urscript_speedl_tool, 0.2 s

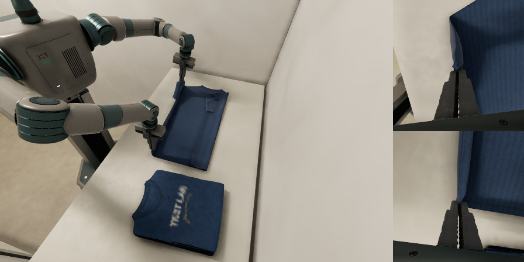R -197 770 546, -8 100 2, 96 8 -28, 4. L -74 703 1043, -14 99 4, 95 15 -28, 3. Base. Camera 839, 3 76 65, 100 -4 0

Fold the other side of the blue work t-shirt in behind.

speedl(in_tool([-0.001, 0.025, -0.005, 0.03, -0.01, 0.00]), a=5) # right
rq_move(252) # right
speedl(in_tool([-0.001, 0.066, -0.020, 0.07, 0.00, 0.01]), a=5) # left
rq_move(254) # left
set_base([0.000, 0.000, 0.00])
